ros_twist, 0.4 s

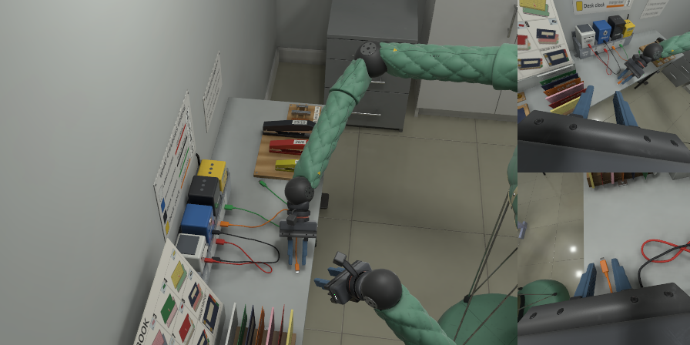R 764 137 27, -3 68 -73, 100 6 1, 29. L 675 390 312, 58 -53 -62, -67 -74 0, 36. Base. Camera 676 1387 1724, 11 -68 -72, -99 -12 -3

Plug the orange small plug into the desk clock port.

right_twist: {linear: {x: 0.000, y: 0.007, z: -0.020}, angular: {x: 0.00, y: 0.00, z: 0.00}}
right_gripper: {position: 0.029}
left_twist: {linear: {x: 0.000, y: 0.000, z: 0.000}, angular: {x: 0.00, y: 0.00, z: 0.00}}
left_gripper: {position: 0.036}
cmd_vel: {linear: {x: 0.000, y: 0.000}, angular: {z: 0.000}}
